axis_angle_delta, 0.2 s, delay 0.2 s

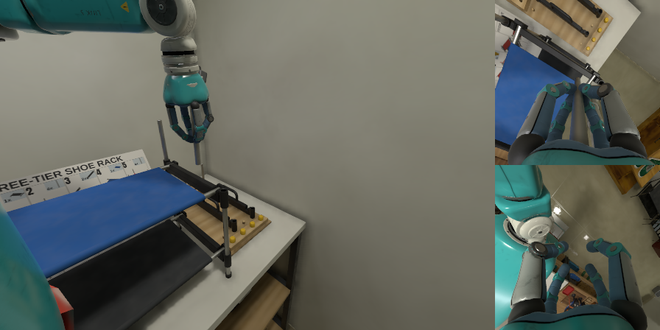R -81 -306 771, -1 -19 -98, -100 0 1, 40, tips 0 -27 123, 27 0 123, 0 27 123, -27 0 123. L 356 419 397, 15 11 -98, 97 -21 12, 6, tips 0 11 123, 11 0 122, 0 -8 122, -9 0 122. Base. Head 43 23. Camera 143 63 499, 67 63 -39, 68 -73 0

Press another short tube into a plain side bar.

right position: 0.0 0.0 0.0; gripper: 4.0; index: 0.0 0.0 0.0; middle: 0.0 0.0 0.0; ring: 0.0 0.0 0.0
left position: 1.8 -6.2 -1.8; rotation: -0.09 -0.02 -1.00 9.8; gripper: 0.0; thumb: 0.1 -2.5 -1.9; index: -3.1 0.2 -2.7; middle: 0.3 2.2 -1.6; ring: 2.4 0.3 -1.8
base: 0.0 0.0 0.0
head: -0.2 0.0
